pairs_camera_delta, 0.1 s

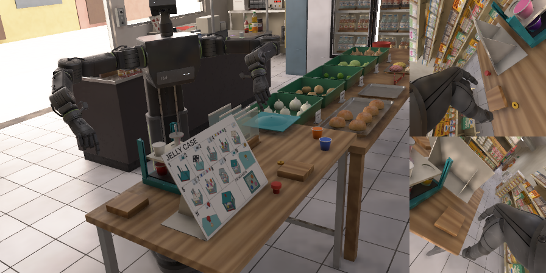R -403 46 1413, 8 92 37, 75 19 -63, 47, tips 13 -2 104, 13 80 105, 5 36 62, -8 34 55, -18 33 50. L 243 -126 1636, 39 88 26, 27 -38 88, 45, tips 12 0 104, 13 -78 105, 5 -36 62, -9 -34 55, -18 -33 50. Base. Camera 763, -8 -93 -37

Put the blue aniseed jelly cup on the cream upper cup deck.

R: position x=+0 y=+0 z=+0 rotation rx=+0.0 ry=+0.0 rz=+0.1 thumb thumb_x=+0 thumb_y=+0 thumb_z=+0 index index_x=+1 index_y=+0 index_z=+0 middle middle_x=+0 middle_y=+0 middle_z=+0 ring ring_x=+0 ring_y=+0 ring_z=-1 little little_x=+0 little_y=+0 little_z=+0 | L: position x=+66 y=-13 z=+17 rotation rx=-0.4 ry=+0.7 rz=-1.6 thumb thumb_x=+0 thumb_y=+0 thumb_z=+0 index index_x=+0 index_y=+0 index_z=+0 middle middle_x=+0 middle_y=+0 middle_z=+0 ring ring_x=+0 ring_y=+0 ring_z=+0 little little_x=+0 little_y=+0 little_z=+0 | base forward=+0 left=+0 turn_left=+0.0
